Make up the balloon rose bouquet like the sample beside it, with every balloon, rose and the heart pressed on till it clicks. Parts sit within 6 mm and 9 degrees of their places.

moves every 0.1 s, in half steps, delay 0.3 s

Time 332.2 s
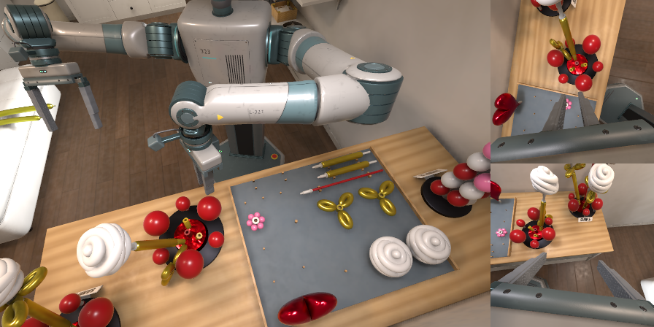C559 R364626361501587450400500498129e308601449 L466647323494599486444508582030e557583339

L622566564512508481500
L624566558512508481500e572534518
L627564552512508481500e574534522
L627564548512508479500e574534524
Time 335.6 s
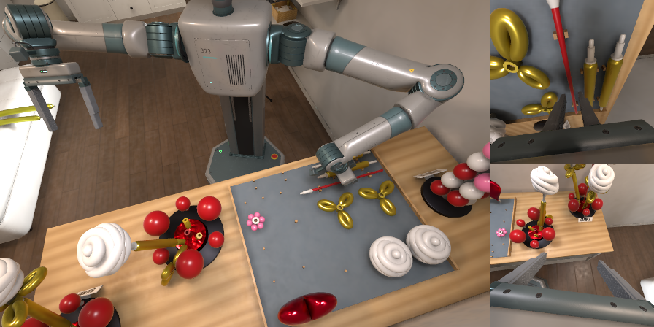C559 R365626361501587450400500498129e308601449 L592711359556582515473500596030e624619382

L502534504
L500532502
L500524502
L500516502
hold
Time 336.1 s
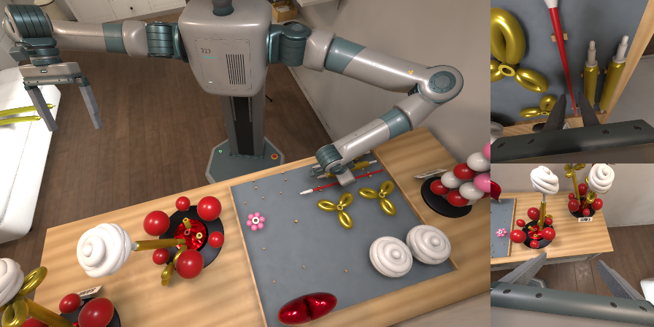C559 R365625361501587450400500498129e308600449 L592715359556582515473500596030e623620380

hold
hold
L500500502500500500477
hold
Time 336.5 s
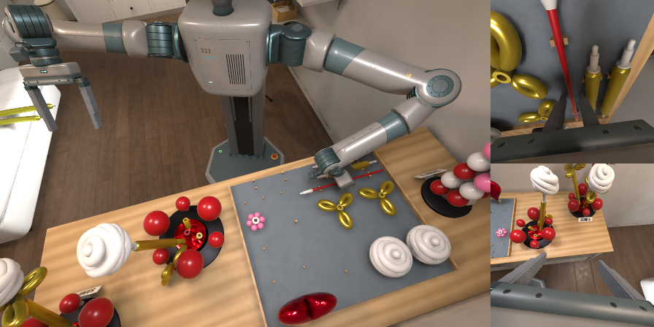C559 R365626361501587450400500498129e308601449 L592718359556582515473500596030e622621379

hold
hold
L500494500
L500478500
